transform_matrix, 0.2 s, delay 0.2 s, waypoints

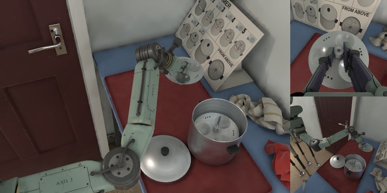R 1007 38 157, 74 3 -67, 4 -100 0, 21. Camera 351 -474 914, 44 49 -75, 74 -67 0
matrix: 0.666 0.038 0.745 1.007 0.024 -0.999 0.029 0.038 0.745 -0.002 -0.667 0.157; gripper: 0.021

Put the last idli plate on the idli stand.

matrix: 0.658 -0.168 0.734 0.971 -0.111 -0.986 -0.126 -0.049 0.745 0.001 -0.668 0.203; gripper: 0.000
